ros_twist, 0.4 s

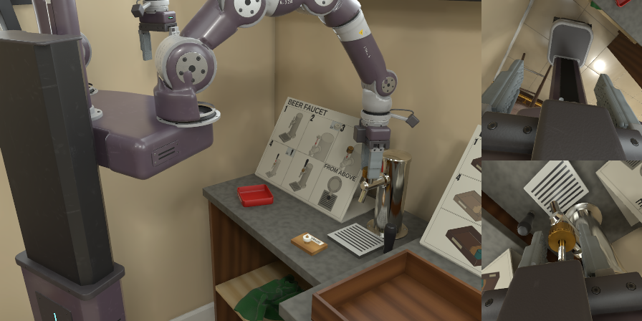R 427 -463 209, -1 0 -100, 81 59 -1, 44. L 321 121 461, 0 0 -100, 0 -100 0, 94. Base. Camera -603 -763 674, 76 51 -39, 55 -83 -2

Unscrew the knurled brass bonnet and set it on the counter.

right_twist: {linear: {x: 0.000, y: 0.000, z: 0.002}, angular: {x: -0.02, y: -0.01, z: -0.74}}
right_gripper: {position: 0.044}
left_twist: {linear: {x: 0.000, y: -0.001, z: 0.000}, angular: {x: 0.00, y: 0.00, z: 0.00}}
left_gripper: {position: 0.094}
cmd_vel: {linear: {x: 0.000, y: 0.000}, angular: {z: 0.000}}
